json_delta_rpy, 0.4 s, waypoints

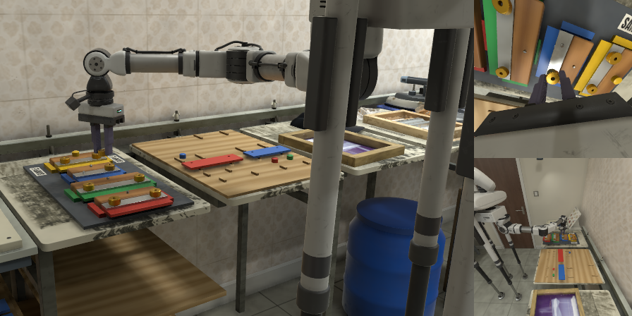R 806 266 92, 0 0 -100, 86 51 0, 25. Base. Camera -467 753 478, 78 -56 -29, -58 -82 3

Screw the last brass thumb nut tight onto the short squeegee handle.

{"arm": {"position": {"x": -1.4, "y": 56.8, "z": -10.7}, "rotation": {"roll": 0.2, "pitch": 0.0, "yaw": 2.9}, "grip": 0.00}}
